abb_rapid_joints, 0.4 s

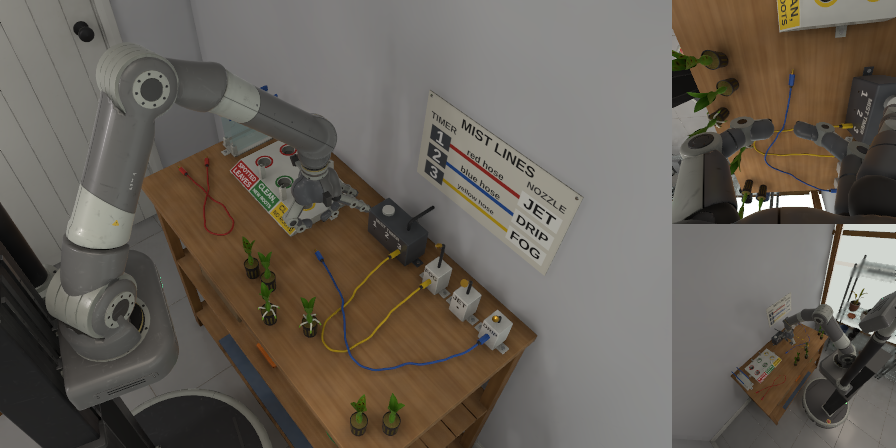R joints -40 31 -26 108 4 53 -16, 548 173 189, 0 0 -100, 99 12 0, 24, tips 0 -25 157, 30 125 157, 0 22 160, -30 125 156. Torso joints 876. Camera 239 -674 1258, 25 59 -77, 92 -39 0
MoveAbsJ [-40.3,31.0,-25.8,107.6,4.1,53.4,-16.1], vmax, fine, tool0;
g_MoveTo 23.5;
Set_thumb [0.0,-24.6,157.4];
Set_index [30.3,124.9,156.7];
Set_middle [0.0,22.3,159.6];
Set_ring [-30.3,125.2,156.4];
Set_torso [875.7];

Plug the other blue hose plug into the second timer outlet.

MoveAbsJ [-37.3,39.4,-22.2,105.9,10.1,45.2,-15.6], vmax, fine, tool0;
Set_thumb [0.0,-24.7,157.5];
Set_index [30.3,125.5,156.7];
Set_middle [0.0,23.1,159.6];
Set_ring [-30.3,125.1,156.5];
